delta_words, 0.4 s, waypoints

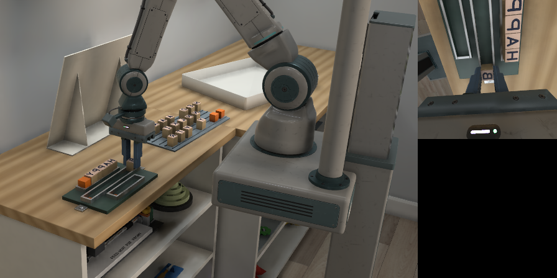R -165 668 1348, 0 100 0, -89 0 46, 21. Base. Camera 1505, 2 40 92, 100 -5 0

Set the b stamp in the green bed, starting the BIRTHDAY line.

R right 0 open 19 B500500500
